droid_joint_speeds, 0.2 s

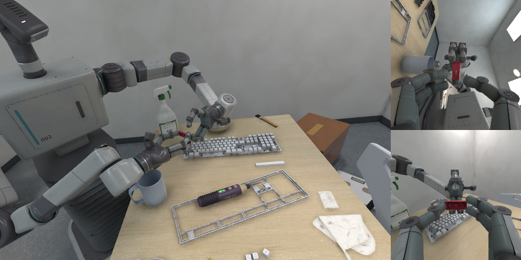R joints 53 4 -48 100 90 -45 44, 539 260 216, -9 100 0, 100 9 0, 37, tips 0 -27 145, 12 27 146, -12 27 146. L joints 92 85 -105 100 3 70 -118, 536 296 215, 9 -100 -1, 1 -1 100, 23, tips 0 21 129, 12 -20 131, -12 -20 131. Torso joints 146. Camera 1000 -61 581, -65 55 -53, 69 71 -11

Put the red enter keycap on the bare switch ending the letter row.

[0.00, 0.00, 0.00, 0.00, 0.00, 0.00, 0.00, 0.83, 0.000, 0.000, 0.000, 0.000, 0.000, 0.000, 0.000, 0.000, 0.000, -0.01, -0.03, 0.03, 0.11, -0.05, -0.16, 0.06, 0.81, 0.000, 0.000, 0.000, 0.000, 0.000, 0.000, 0.000, 0.000, 0.000, 0.000]
